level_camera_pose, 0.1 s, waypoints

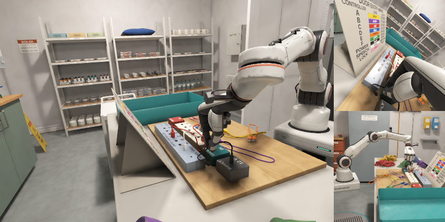R 123 280 531, -3 100 8, -34 -8 94, 0, tips 22 55 177, 24 71 178, 9 64 89, -14 61 79, -31 59 72. Base. Camera 388, -2 29 96, 100 6 0
R531570383497600508466492594000t500500500i500500500m500500500r500500500l500500500 B500500500

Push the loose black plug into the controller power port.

R532561383493600504456493590000t500516495i502485495m500499500l501499501
